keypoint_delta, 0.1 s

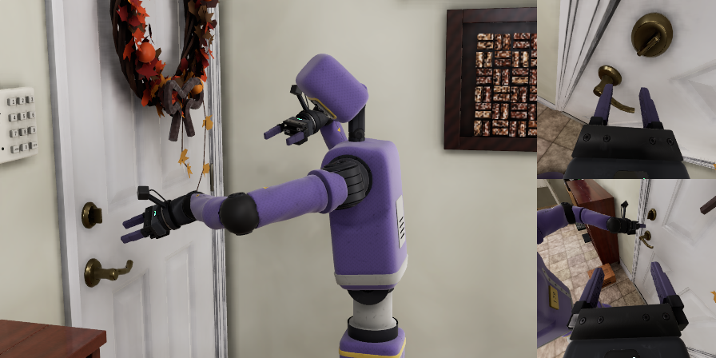R 24 242 2011, -69 27 -67, -72 -12 69, 68. L -332 425 1775, -92 36 16, -4 -50 87, 38. Camera 1446, 0 17 99, 100 2 0

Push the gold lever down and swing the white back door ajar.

R500500500 L501504506502513495513523503
